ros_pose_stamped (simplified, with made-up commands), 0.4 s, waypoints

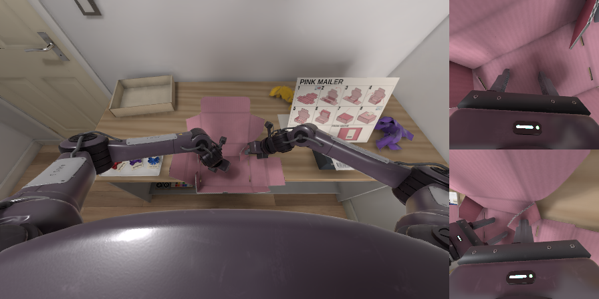R 472 -107 911, 25 49 -84, 21 -87 -44, 0. L 427 20 861, 24 -14 -96, -49 -87 0, 62. Base. Head 0 60. Camera 117 -1 1552, 50 0 -87, 0 -100 0
right_pose: {position: {x: 0.4723, y: -0.1074, z: 0.9112}, orientation: {x: -0.955, y: -0.074, z: -0.150, w: 0.244}}
right_gripper: {position: 0.0000}
left_pose: {position: {x: 0.4268, y: 0.0202, z: 0.8605}, orientation: {x: 0.958, y: -0.251, z: 0.137, w: 0.036}}
left_gripper: {position: 0.0619}
base: {forward: 0.0000, left: 0.0000, turn_left: 0.000}
head: {pan: 0.001, tilt: 1.047}

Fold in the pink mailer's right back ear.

right_pose: {position: {x: 0.4939, y: -0.0753, z: 0.8796}, orientation: {x: -0.955, y: -0.064, z: -0.204, w: 0.204}}
left_pose: {position: {x: 0.4258, y: 0.0218, z: 0.8462}, orientation: {x: 0.958, y: -0.249, z: 0.134, w: 0.035}}
